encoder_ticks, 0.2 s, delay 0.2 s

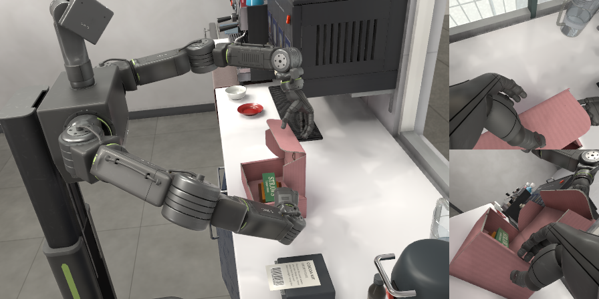R joints 87 46 -127 79 21 46 52, 538 -139 960, 12 57 -81, 17 79 59, 22, tips 13 22 104, 18 57 105, 3 57 105, -10 58 102, -23 58 92. L joints 96 14 -91 57 106 -73 56, 609 -18 1130, -48 -45 -75, -85 3 52, 61, tips 13 -3 105, 18 -76 105, 4 -79 105, -11 -78 102, -23 -79 90. Torso joints 799. Base. Camera 337 -1069 1725, 5 86 -51, 99 -11 -8
3037,2568,601,2946,2292,2569,2635,22,13,22,104,18,57,105,3,57,105,-10,58,102,-23,58,92,3140,2205,1013,2700,3250,1221,2686,61,13,-3,105,18,-76,105,4,-79,105,-11,-78,102,-23,-79,90,799,0,0,2048

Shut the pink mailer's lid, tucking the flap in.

3018,2559,609,2926,2294,2576,2630,22,13,22,104,18,56,105,3,56,105,-10,57,102,-23,58,92,3128,2286,974,2895,3170,1328,2795,58,12,-4,105,18,-75,105,4,-76,105,-11,-75,102,-23,-77,91,798,0,0,2048
